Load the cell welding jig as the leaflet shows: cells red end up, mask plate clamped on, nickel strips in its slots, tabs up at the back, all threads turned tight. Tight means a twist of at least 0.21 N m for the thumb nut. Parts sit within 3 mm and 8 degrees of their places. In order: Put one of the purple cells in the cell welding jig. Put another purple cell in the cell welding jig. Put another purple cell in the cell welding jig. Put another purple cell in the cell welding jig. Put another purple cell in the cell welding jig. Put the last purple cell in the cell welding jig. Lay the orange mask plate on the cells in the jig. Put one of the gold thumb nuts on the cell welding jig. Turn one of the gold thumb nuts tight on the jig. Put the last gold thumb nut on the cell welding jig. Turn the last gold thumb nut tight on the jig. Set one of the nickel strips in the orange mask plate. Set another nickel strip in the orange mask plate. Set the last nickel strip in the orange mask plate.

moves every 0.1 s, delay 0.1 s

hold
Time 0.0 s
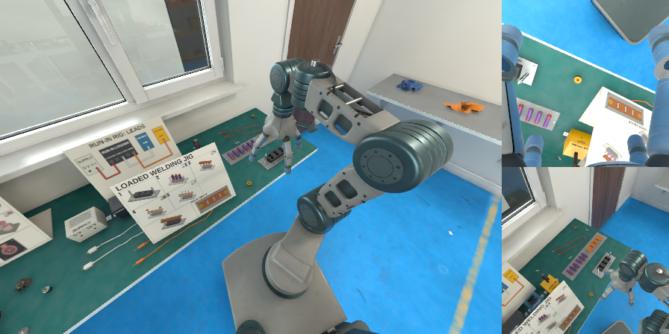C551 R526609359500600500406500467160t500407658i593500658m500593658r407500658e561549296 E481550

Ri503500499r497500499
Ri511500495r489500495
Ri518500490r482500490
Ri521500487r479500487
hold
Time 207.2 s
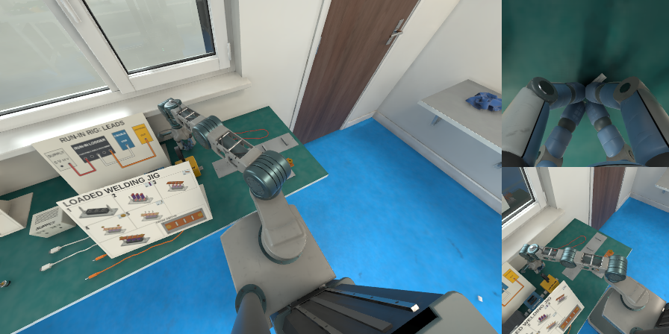C557 R412687407500600500526500597005t500488659i512500658m500513659r487500658e465611359 E477557

Ri494500499r506500500
Rt500503499i497500498m500496498r503500499
Rt500504499i496500498m500494498r503500498
hold
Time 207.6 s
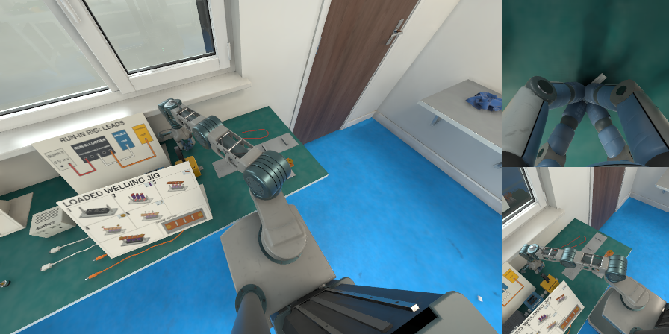C557 R412687407500600500526500597006t500488658i511500659m500513658r489500659e465612359 E477557

Ri496500498
hold
hold
R500489500
R501478499
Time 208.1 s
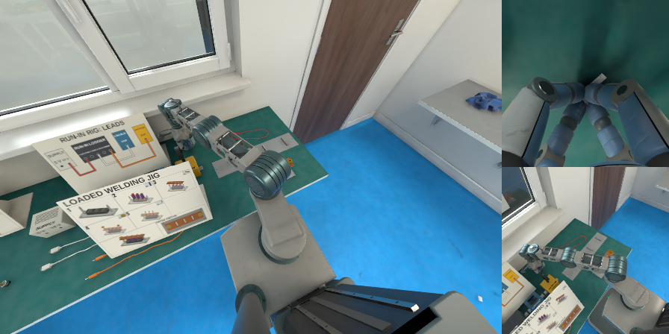C558 R412686407500600500526500597006t500488658i510500659m500513659r489500658e466611359 E477557

R509472497
R518473495
R533478491500499501500e539477499
R544486485500496500500
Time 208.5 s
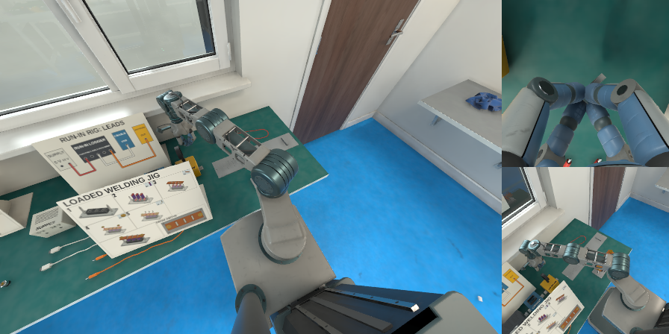C558 R420675404500600501525499597006t500488658i511500659m500513659r489500658e475601358 E477557

R550490481499487500500
R549492479499478500500
R549492478499469500500
R549492476499463499500
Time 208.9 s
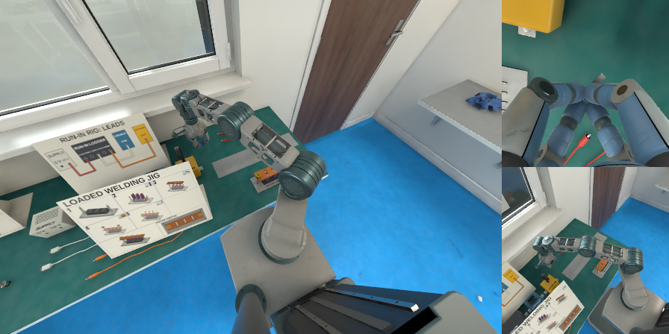C558 R440671396499600501496499600006t500488658i510500659m500513659r489500658e496591352 E477557

R548492476499460499500
R548493476499459499500e540481476
R549492477499459499500e539482475
R548492477499459499500
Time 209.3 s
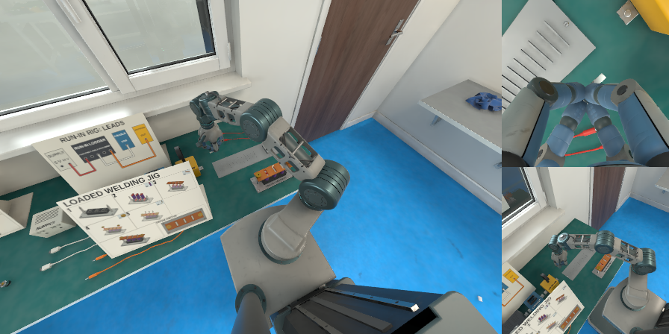C557 R461668386500600501441499581006t500488658i510500659m500513659r489500658e514582341 E477557

R547492476499459499500
R548493476499459499500
R549492477499460499500
R548493477499461499500
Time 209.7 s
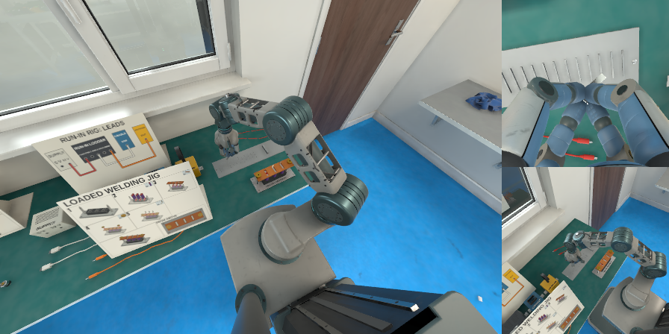C557 R481665376499600501406499533006t500488658i510500659m500513659r489500658e529571329 E477557

R548494477499464499500e530481472
R548496476499468499500e529481472
R548497476499472499500e528478475
R548499477500474499500e527477476
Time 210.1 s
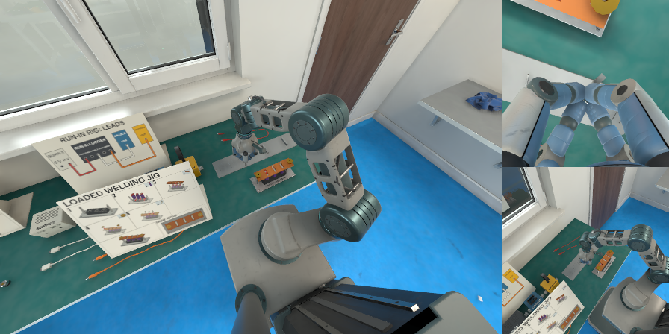C557 R501662365500600500401500485006t500488658i510500659m500513659r489500658e542561317 E477557

R546500479500477499500e524483477
R542501480499480500500
R528505486499486500500
R515508493499493499500
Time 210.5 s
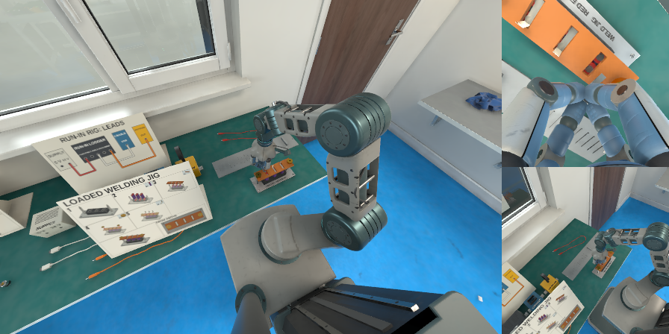C557 R518663357499600500409499458006t500488658i510500659m500513659r489500658e550556308 E477557

R505506498499497499500
hold
R500500500
hold
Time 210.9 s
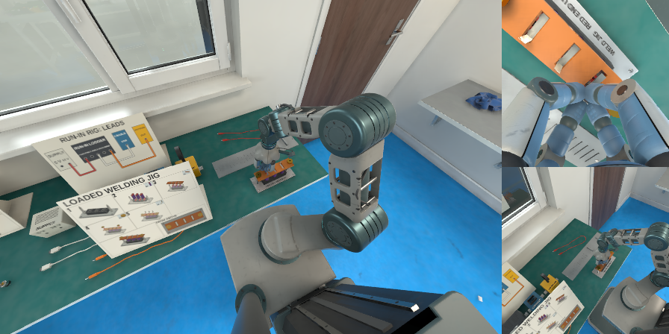C557 R520665356500600499411500455006t500488658i510500659m500513659r489500658e551556309 E477557

R499501500
R500503500500501500500
R500505500501502500500
R500506500
R500505500
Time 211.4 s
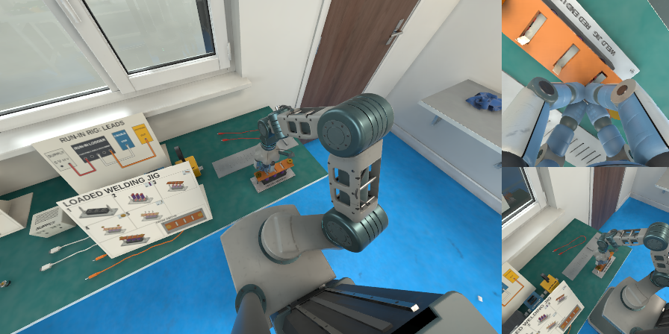C557 R520667356500600500410500457006t500488658i510500659m500513659r489500658e550556309 E477557

R500504500
R500504500
hold
Ri498500498
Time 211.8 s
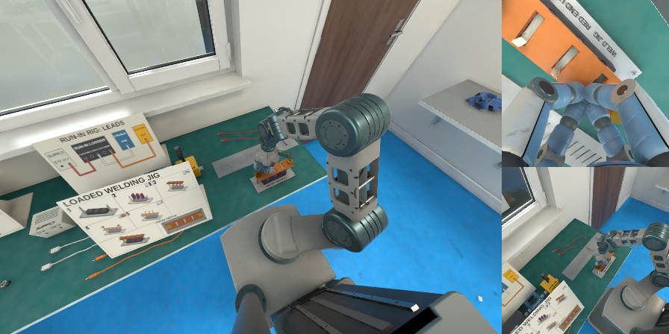C557 R520668356500600500410500457006t500488658i510500658m500513659r489500658e550557310 E477557

Rt500502499i499500499m500497499r501500499
Rt500495499i506500499m500504499r495500499
Rt500493499i508500499m500507499r493500499
Rm500506499
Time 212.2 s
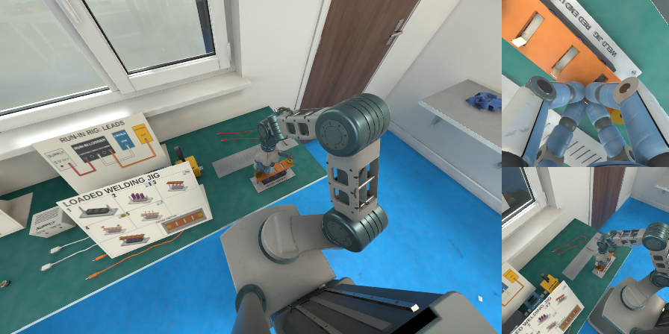C557 R520668356500600500410500457012t500484657i515500658m500515658r485500657e550557310 E477557

Rt500497500i504500500m500503500r496500500
R500499499i501500500
R500492499
R502484500t500494500i506500500m500506500r493500500
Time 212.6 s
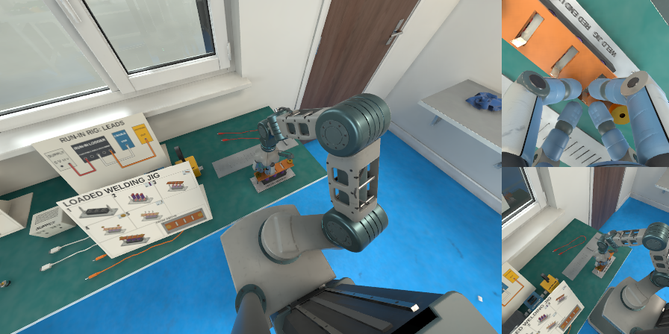C558 R520667356500600500410500457018t500481657i519500657m500519658r482500657e550556309 E477557

R508478501t500482500i518500500m500518500r482500500
R516475502t500473500i528500500m500528500r472500500
R525472502
R532469502
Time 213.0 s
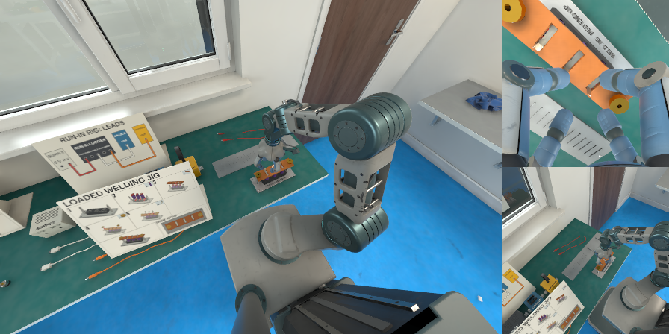C558 R526657357500600501410500457067t500456658i542500658m500542658r458500658e556552303 E477557

R535468503
R534469503
R527475502
R519482501
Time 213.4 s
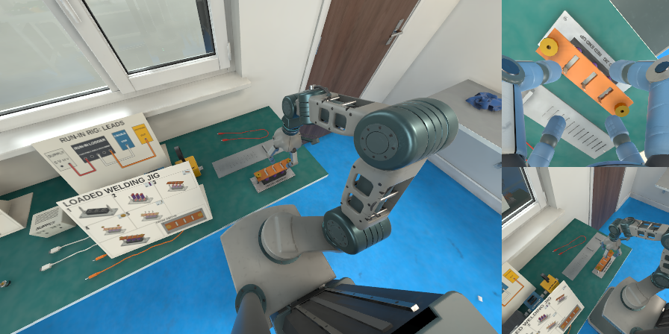C557 R540644358499600501410500457075t500453657i547500657m500547658r453500657e563549295 E477557

R510491501
hold
hold
hold
